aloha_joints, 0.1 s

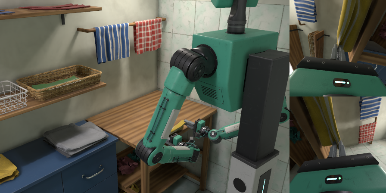R joints -13 24 -44 90 -119 -46 44, 436 -137 69, 98 17 9, -9 -2 100, 8. L joints 10 23 -87 87 -82 -94 25, 391 101 69, 98 18 9, 9 1 -100, 4. Torso joints 814. Base. Camera -667 1014 894, 74 -55 -38, -60 -80 0
[0.169, 0.401, -1.511, 1.519, -1.429, -1.639, 0.432, 0.03, -0.232, 0.416, -0.765, 1.574, -2.085, -0.804, 0.776, 0.08, 0.814, 0.000, 0.000, 0.000]

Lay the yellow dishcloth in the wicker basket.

[0.167, 0.392, -1.513, 1.496, -1.431, -1.639, 0.447, 0.02, -0.227, 0.412, -0.771, 1.554, -2.094, -0.815, 0.792, 0.08, 0.840, 0.000, 0.000, 0.000]
